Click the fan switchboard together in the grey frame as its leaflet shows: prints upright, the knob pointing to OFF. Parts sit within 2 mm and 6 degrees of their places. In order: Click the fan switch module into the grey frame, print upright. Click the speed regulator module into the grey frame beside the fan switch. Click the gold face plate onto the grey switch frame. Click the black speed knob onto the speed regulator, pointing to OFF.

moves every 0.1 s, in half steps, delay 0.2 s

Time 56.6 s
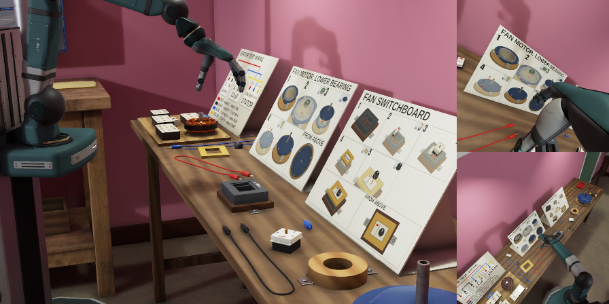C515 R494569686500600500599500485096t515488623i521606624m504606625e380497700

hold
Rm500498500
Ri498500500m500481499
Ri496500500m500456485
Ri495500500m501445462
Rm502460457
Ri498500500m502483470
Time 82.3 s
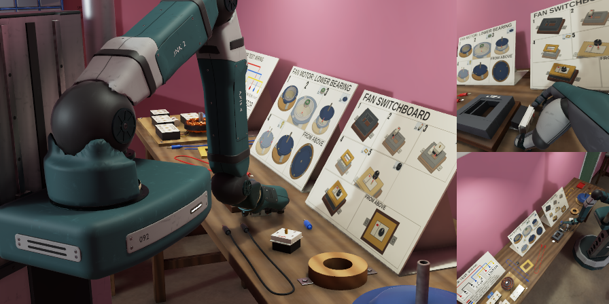C515 R518626594482564575597500524042t515508624i515586625m506544574e492508533

Rt500504500i500495500
Rt500503500i500495500
Rt500503500i500495500
Rt500504500i500495500
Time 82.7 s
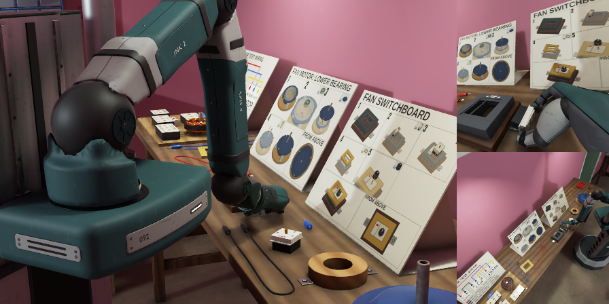C515 R518626594482564575597500524033t515514624i515579625m506544574e492508533

Rt500504500i500495500
Rt500499500i500495500
Rt501504499m500500499
Rt501510499i501491498m500500497
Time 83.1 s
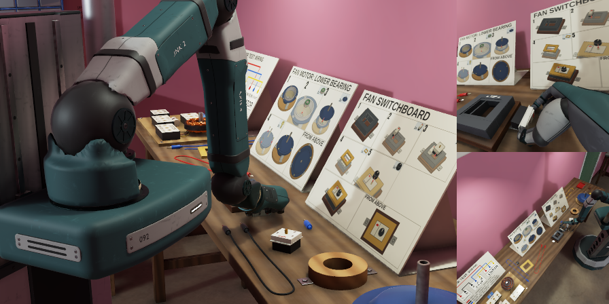C515 R518626594482564575597500524027t515517624i515574626m506544574e492508533

Rt501515498i501488497
R500494500m500500497
R500482500t501515498i502487498m500500497
R501466499497496494500t500510499i501491499m500500497
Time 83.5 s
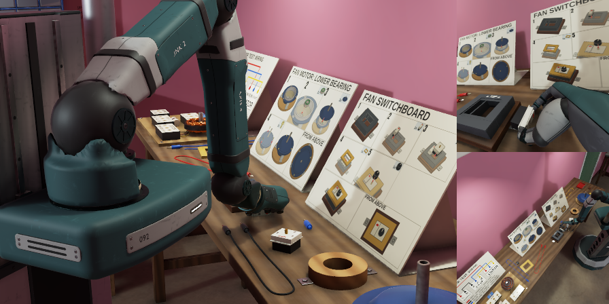C515 R518626594482564575597500524026t515517624i515572625m506544572e492508533

R502452496489490485500t500507499i501494499m500500497
R502452496483482475500t500506499m500500497
R502466496476476465500m500500497
R503480495474472459500
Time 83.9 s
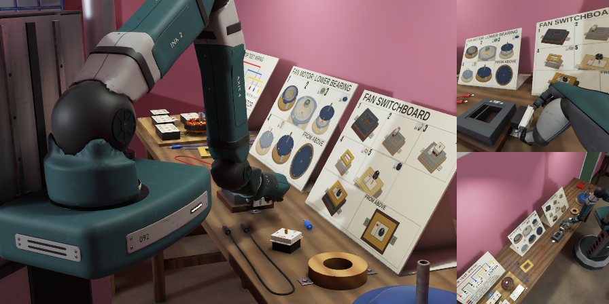C515 R518619593483567572596496527026t515518624i515573626m506544568e491502529

R504484496473470457500
R503484495473468457500
R500484494473468457500
R500486494473468457500
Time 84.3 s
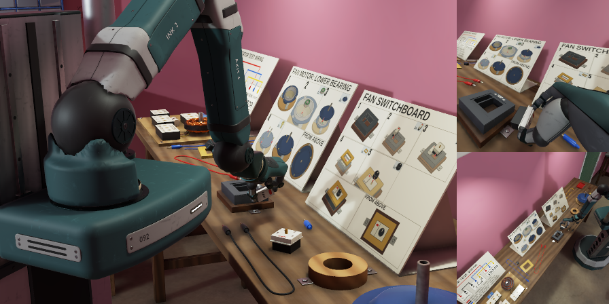C515 R520614591494585553582474551026t515517624i515573625m507544565e489495525

R500488494472468460500t501509499i501492499
R500488494472468460500t501510499i501491499m500501499
R500488494474466459500t501508499i501492499m500501498
R499488493474466459500t501507499i500493499m500500499
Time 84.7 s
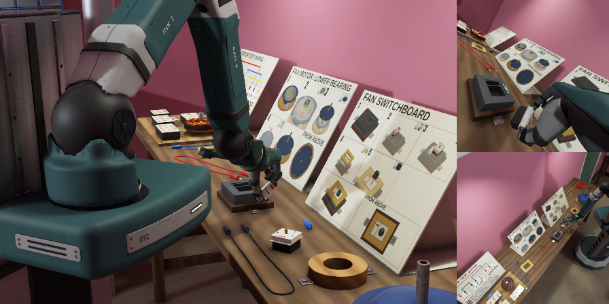C515 R521612590509593537560466572026t515517624i515573625m507544565e486490522

R499488493474466459500
R499488493474466459500m500500501
R500490492474466459500
R500490492474466459500
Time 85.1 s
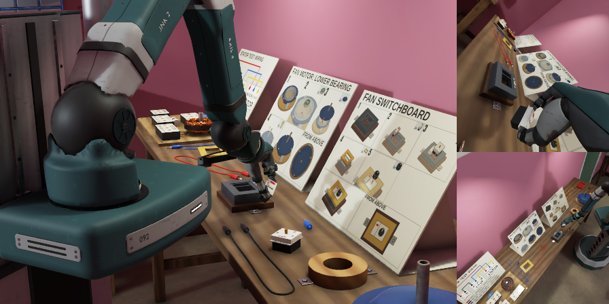C515 R521609588531592523529468590026t515517624i515573626m507544564e484487520

R500490492474466459500
R499494490475466460500
R501500489477468462500
R502518493483476469500
